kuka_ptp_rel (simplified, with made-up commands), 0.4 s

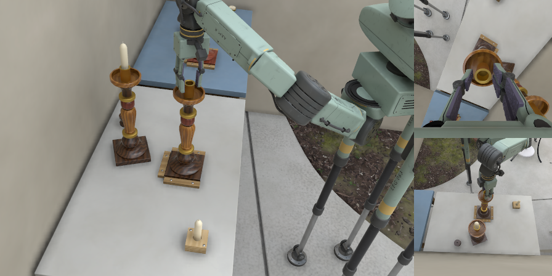R joints -31 122 76 81 59 107 -159, 704 -146 355, 0 0 -100, 98 18 0, 42. Torso joints 603. Camera 893 771 978, -20 -72 -66, -98 21 7

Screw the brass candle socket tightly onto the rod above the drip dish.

PTP_REL {A1 -0.12, A2 0.60, A3 0.65, A4 -0.02, A5 -0.56, A6 -0.50, A7 -3.82}
